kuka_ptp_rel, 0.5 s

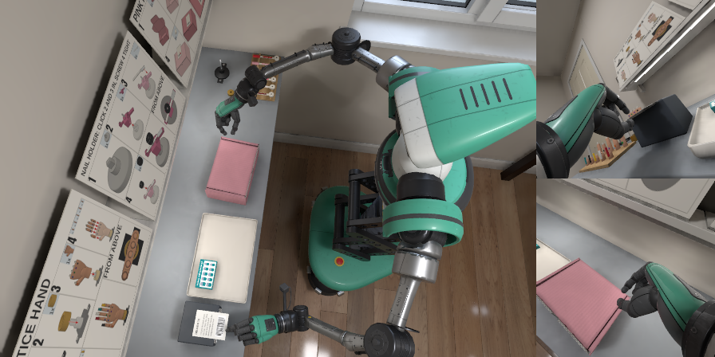R joints 80 47 -75 85 83 -47 30, 622 -134 148, -9 41 -91, 98 21 0, 4, tips 15 33 124, 16 60 125, 6 44 74, -10 40 66, -21 39 60. L joints 50 77 -96 91 -65 -77 155, 515 508 78, 88 31 -34, -32 -12 -94, 4, tips 15 -34 124, 15 -61 125, 6 -43 74, -10 -40 65, -22 -39 59. Torso joints 242. Base. Camera 439 517 1324, 2 -38 -92, -99 -12 3

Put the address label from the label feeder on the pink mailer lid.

R: PTP_REL {A1 0.00, A2 0.04, A3 0.00, A4 0.07, A5 -0.02, A6 0.00, A7 0.03}
L: PTP_REL {A1 0.78, A2 -1.81, A3 1.01, A4 -2.31, A5 0.39, A6 1.82, A7 -0.28}
L: GRIP(0.0)
L: SET_thumb({thumb_x 0.4, thumb_y -1.3, thumb_z -0.1})
L: SET_index({index_x 0.5, index_y 2.5, index_z -0.4})
L: SET_middle({middle_x -0.1, middle_y 0.0, middle_z -1.0})
L: SET_ring({ring_x 0.1, ring_y -0.6, ring_z -0.8})
L: SET_little({little_x 0.9, little_y -1.0, little_z -0.9})
